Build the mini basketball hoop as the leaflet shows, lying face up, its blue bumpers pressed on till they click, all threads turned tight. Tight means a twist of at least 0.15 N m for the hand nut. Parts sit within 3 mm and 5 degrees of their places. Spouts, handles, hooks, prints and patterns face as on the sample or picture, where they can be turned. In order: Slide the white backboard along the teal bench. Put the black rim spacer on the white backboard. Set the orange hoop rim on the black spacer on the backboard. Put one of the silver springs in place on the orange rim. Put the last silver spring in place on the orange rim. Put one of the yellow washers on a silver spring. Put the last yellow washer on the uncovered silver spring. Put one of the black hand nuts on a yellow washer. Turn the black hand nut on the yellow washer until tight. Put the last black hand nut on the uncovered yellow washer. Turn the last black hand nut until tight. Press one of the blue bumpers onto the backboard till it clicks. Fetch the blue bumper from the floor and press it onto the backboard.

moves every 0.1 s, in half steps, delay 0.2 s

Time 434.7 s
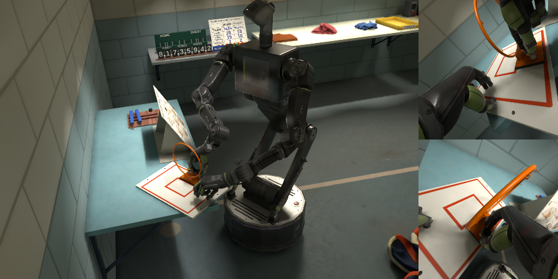C530 R473735590499600491405501531029t515525624i524569625m507569625r490540566l478539559e480675660 L478744554460591504591541491029t515475624i524431625m506430625r490460566l478461559e579698590

R499498504501412508500e432486553
R500498502501412508500 Lt499513501
R500500500503412509500e442474551
R498498500503412509500
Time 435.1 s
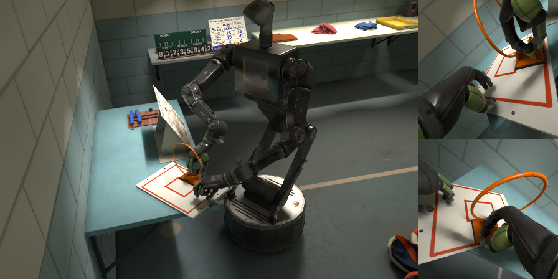C530 R472735591498600491405495469029t515525624i524569625m507569625r490540566l478539559e467673670 L478744554460591504591541491029t514475624i524431625m506430625r490460566l478461559e579698590

R498498502501412506500e453468548 Lt500513502
R500498502501412506500
R498498500501418506500t500505500i500494500m500495500
R500498500499448504500
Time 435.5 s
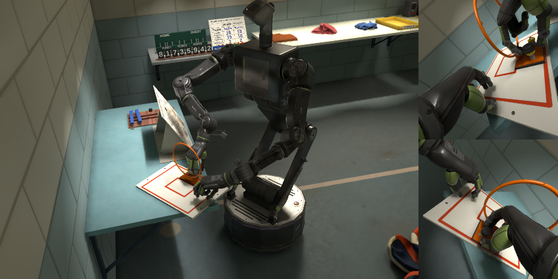C530 R472735591498600491445491417029t515525624i524569625m507569625r490540566l478539559e455667681 L478744554460591504591541491029t515475624i524431625m506430625r490460566l478461559e579698590

R498496500500478502500i500494500m500495500
R500498500500492500500t500504500i500499500m500499500
R500500500500504498500
R502500500499544496500t501500500i499497499m500499499e512520488 Lt500513501
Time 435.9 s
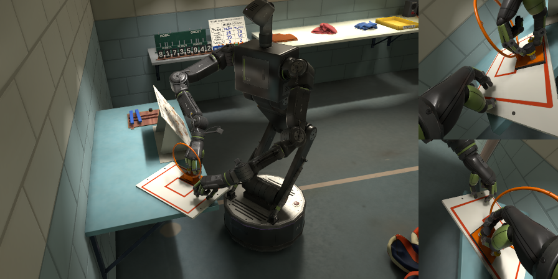C530 R472735590497600491476491403020t515529624i524564626m507564626r490540566l478539559e451662685 L478744554460591504591541491030t515475624i524431625m506430625r490460566l478461559e579698590

R502498500497586491500t501507498i499492498m499494498r500501499l501500499
R502498500498608489500t502516495i498488497m499491497r500500497l501500497e545542453
R500498500498612489500t502521493i498487496m499489496
R502498500497612491500t502520493r500500497
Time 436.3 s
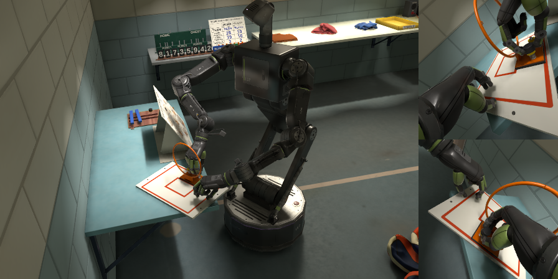C530 R472735591499600491431493428016t515531624i524562626m506562625r490540565l479539558e456669680 L478744554460591504591540491030t515475624i524431625m506430625r490460566l478461559e579698590

R502498502499612492500t502522492i498488496m500490496r500500497l501501498e577526430
R500498500500610490500l501501498
R498496498499604492500r500500497l500500498
R498496500499566494500t504522492r500500497l500500498
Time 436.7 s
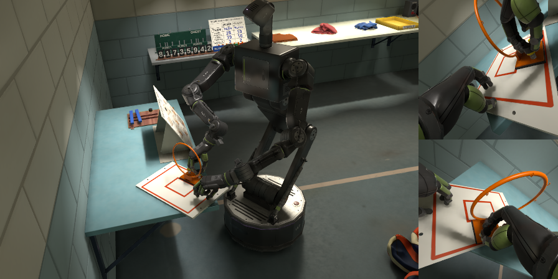C530 R472735591499600491400498492015t514531624i524561625m506561625r490540561l479540556e467674670 L478744554460591504591541491030t516475624i524431625m506430625r490460566l478461559e579698590

Lt499513501
R500498502t506522492r500501498l500501498
hold
R500498502500500500500t504517494i498493497m500493497 Lt498513502
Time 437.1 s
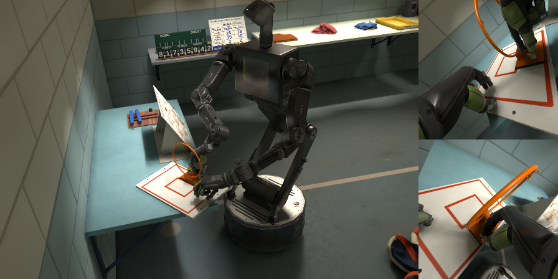C530 R472735591499600491405502530015t513531624i524560625m506562625r490540558l479540553e479676661 L478744554460591504591541491030t516475624i524431625m506430625r490460566l478461559e579698590

R500496502500504500500t501506498i499497499m500498499
R500496502500500500500t499499500i500501500m500501500r500499501l500499501 Lt498512502
R502498502499462504500t499497500i500503500m500503500e464494522
R501498504501418506500t500495500i500505500m500505500
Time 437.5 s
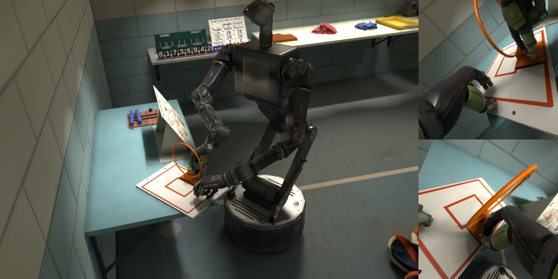C530 R472735591498600491405501531017t513530624i524561625m506562625r490540558l478541552e480676661 L478744554460591504591541491029t516475624i524431625m506430625r490460566l478461559e579698590

R501498506503396509500t501494500i500507500m500506500r500500502l500500503
R499498504503394509500t502497500i499506500r500500505e423478566
R500500502503394509500i499503500m500502500r500501504 Lt499513501
R498498500501394508500r500501503l500500502e436464562
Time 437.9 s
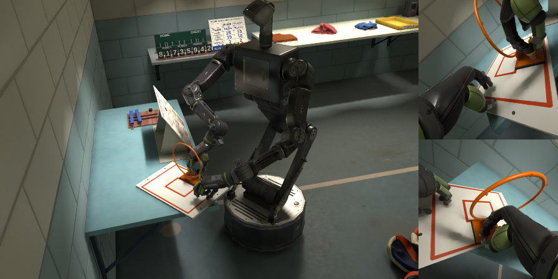C530 R472735591498600491404496473028t514525624i524567625m506568625r490540560l478540554e468674669 L478744554460591504591541491029t515475624i524431625m506430625r490460566l478461559e579698590

R500500502501392508500r500501503
R498498502501400508500t500505500i500495500m500496500r500500503l501499504
R498498500499436506500t500504500l501499503
R498496498500474502500t500504500i500495500e491482505
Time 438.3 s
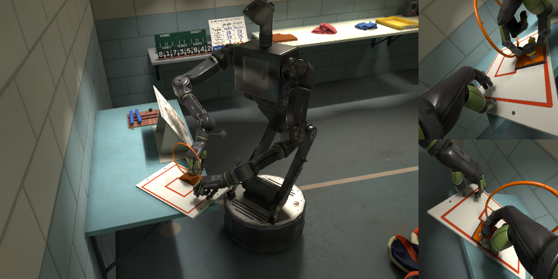C530 R472735591498600492460491409028t515525624i524568625m506568625r490540565l478539558e452665684 L478744554460591504591541491030t515475624i524431625m506430625r490460566l478461559e579698590

R500498498500492500500t500503501i500501500m500496501
R500498500500504500500t500503501i500501500m500501501
R500500502499544496500t500504500m500502500
R502500500497586491500i500497500m500497499e532538469
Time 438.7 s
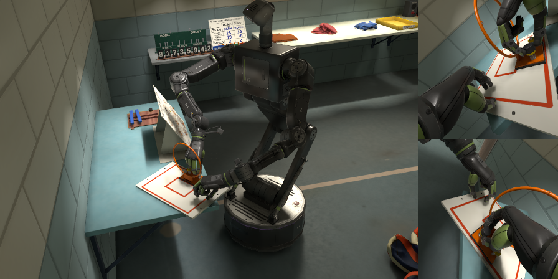C530 R472735591497600491471491405021t515530625i524566626m506565626r490540566l479539560e451663685 L478744554460591504591541491029t515475624i524431625m506430625r490460566l478461559e579698590

R502498500498606489500t501510497i499493499m500493498r500500498l500501498
R500498498498612489500t502516495i499489497m500490497r500500497l501500497e560536439
R502500498498612489500t503522492i498488496m500490496l501500497 Lt500513501
R502498500497612491500t505522491r500500497l501500497
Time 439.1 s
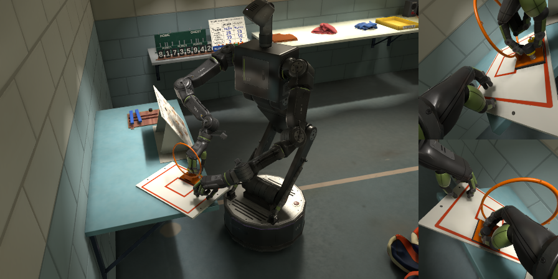C530 R472735591499600491416494447016t513532624i524564626m506562625r491540564l479539558e460671676 L478744554460591504591541491030t515475624i524431625m506430625r490460566l478461559e579698590

R500498498499612492500t506523491m499490496r500500497e587516432
R496496497499604492500i498489497l500500498
R496496499499566494500t508523492r499500497l500500498 Lt500513502
R498496502498526498500
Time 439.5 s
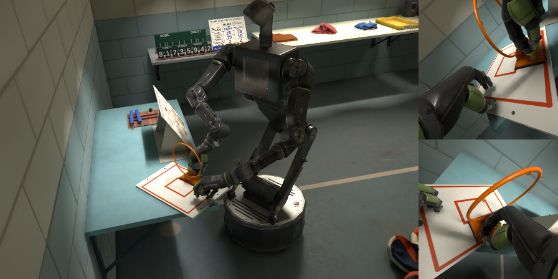C530 R473735591499600491403501523014t511533624i524563625m505561624r491540561l479539555e477676662 L478744554460591504591541491029t515475624i524431625m506430625r490460566l478461559e579698590

Rr500501497l500501498
hold
Rt507518494i498492497m500494497
R496498499500504500500t502506498i499497499m500498499r500499501e503490492
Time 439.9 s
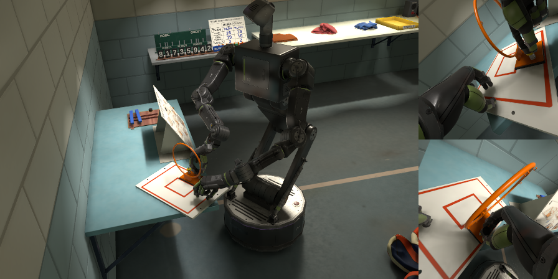C530 R473735591499600491406502533014t511533624i524563625m505561624r490541558l479540553e480676661 L478744554460591504591541491029t515475624i524431625m506430625r490460566l478461559e579698590

R496496497500502500500t500499500i500501500m500501500l500499501e501486492
R498496500500476502500t500497500i500503500m500503500e478494508
R500498502501444504500t501496500i500506500m500505500
R500498502501428506500t503493500i500506500m501507500r500500502l500500502 Lt501514501
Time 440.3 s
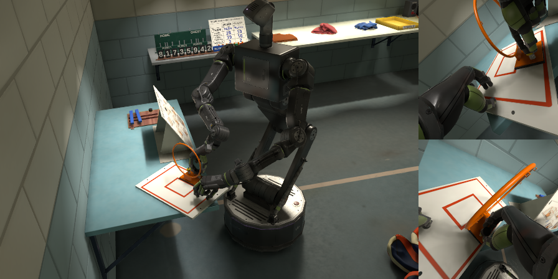C530 R472735590498600491404501528018t510530624i524564625m505563625r491540559l479539553e479674661 L478744554459591504591541491029t515474624i524431625m506430625r490460566l478461559e579698590

R500498502501426506500t504495500i500503500m501507501e442488542
R500500502501426506500m501503501r499501504l500501504 Lt501514501
R500500502501432506500t502506500i500495500m501496500r499501506l500500505
R500498502501456504500t501505500m500495500
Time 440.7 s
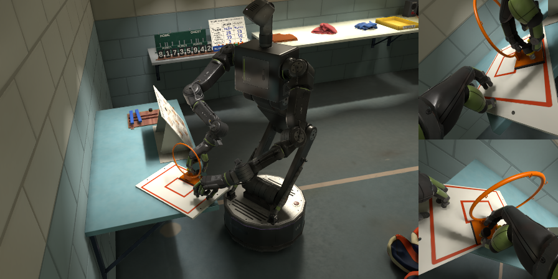C530 R472735590498600491402496481030t514525624i524569625m506570625r491540561l478539555e469673668 L478744554460591504591541491029t515475624i524431625m506430625r490460566l478461559e579698590

R502498502500482500500t501505500i500495500m500495500r500500503
R502498500500494500500t500499500i500495500m500496500
R500500500500504500500i500495500m500495500 Lt501513502
R500500502499542496500i500497500m500499500e527506472
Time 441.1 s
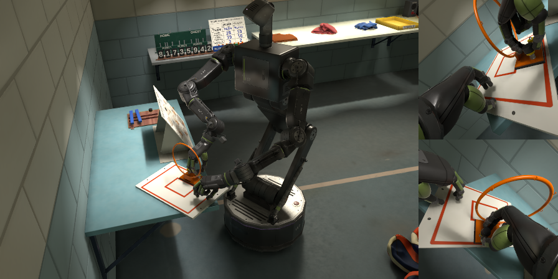C530 R472735590498600491411494455021t515529624i524564625m506564625r490540566l478539560e462671674 L478744554460591504591541491030t515475624i524431625m506430625r490460566l478461559e579698590

R500500502497586491500t501510498i499496499m500496499r500500499l501500499
R502498498498606489500t502520494i498492497m500493496r500500497l501500497
R502498498498604489500t503527490i498489495m499489494e585508436
R500498502499566494500t505525491m499488494r500500497
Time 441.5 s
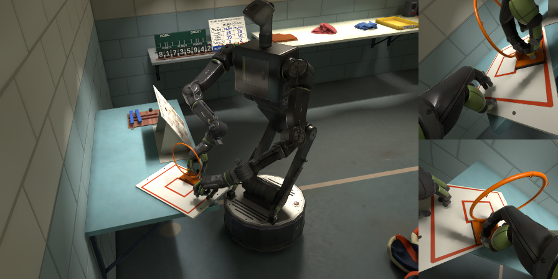C530 R472735590498600490400498494018t514529624i524561625m506562625r490540566l479539559e468673669 L478744554460591504591541491030t515475624i524431625m506430625r490460566l478461559e579698590

R500496502t507525491i498488495m499486494r500500497l501500498
R500496502500504500500i497488496l501501498 Lt499513501
Ri497489496r500500497l501501498
Rt508525491r500500497l500500498
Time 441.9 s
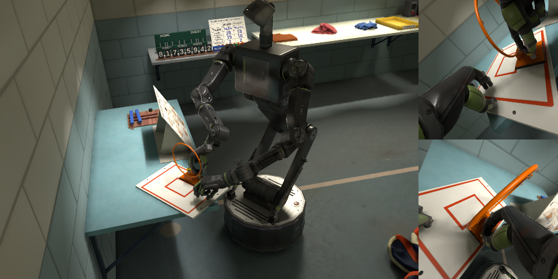C530 R472735590499600491405502533015t511531623i524560624m506562625r490540561l479540555e480674660 L478744554460591504591541491030t516475624i524431625m506430625r490460566l478461559e579698590

hold
Rt509525491r500501497l500500498
R500496502
R499496504 Lt498513502
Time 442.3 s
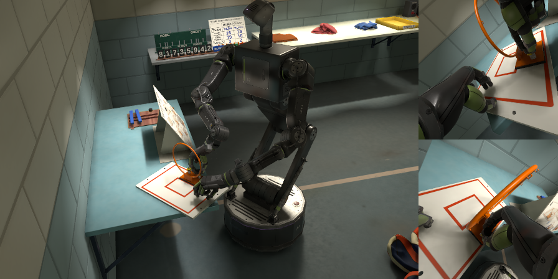C530 R472735590498600491405502533015t512531624i524560625m506562625r490540559l479540553e480674660 L478744554460591504591541491030t516475624i524431625m506430625r490460566l478461559e579698590

Ri498488496r500501499l500501499
R500496502
hold
Rr499501499l500501499
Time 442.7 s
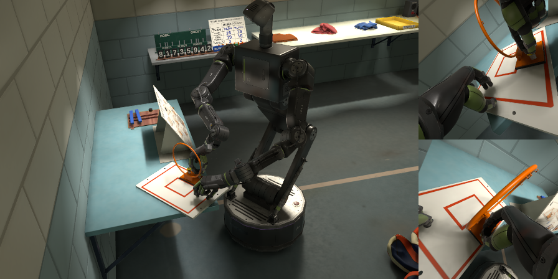C530 R472735590498600491405502532015t513531624i524560625m506562625r490542557l478541552e480674660 L478744554460591504591541491029t515475625i524431625m506430625r490460566l478461559e579698590

R500496502500502500500t504513496i499494498m500493497r500501500
R499496504500506500500t499500500i499500500m500499500r500499500l500499500 Lt498513501
R501496504500484500500t500498500i500502500m500502500r500499501l500499501
R503496505501438504500t500496500i500504500m500504500
R503498507503402509500t501495500i500506500m500506500r500500502l501500502e420490559
R501498506502392511500t502496500i500507500m500506500r500498503l500500502
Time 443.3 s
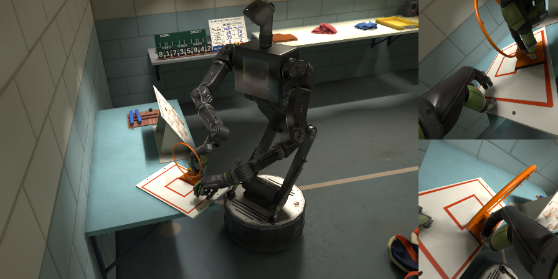C530 R472735590498600491404501529018t513529624i524562625m506563625r490541557l478541551e479674661 L478744554460591504591541491029t515475625i524431625m506430625r490460566l478461559e579698590

R499500504502392511500m500503500r500499506l501499505e424472564
R500500500503392509500t501500500i500502500r500499504
R500500500503392509500i500499500m500499500l500500503e440464561
R498498500501392508500r500500502l500500502
